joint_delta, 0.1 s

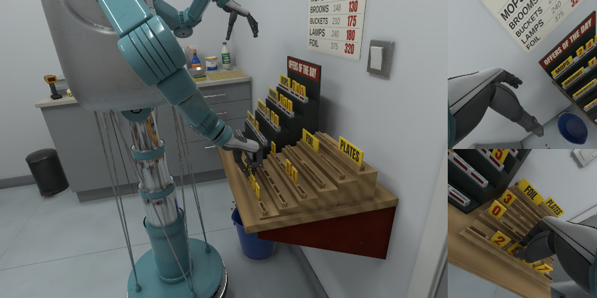R joints 33 57 -98 105 -20 -55 113, 321 -292 52, 9 -1 -100, 99 -11 9, 0, tips 15 38 125, 16 54 126, 7 44 74. L joints 48 46 -38 129 43 -101 53, 432 221 398, 0 0 -100, -100 0 0, 96, tips 15 12 123, 21 -106 124, 4 -106 125. Torso joints 541. Base. Camera 164 -1015 479, 11 90 -42, 98 -16 -9

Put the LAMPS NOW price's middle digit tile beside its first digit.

R508519504536514488482500t501506498i501493497m500500497
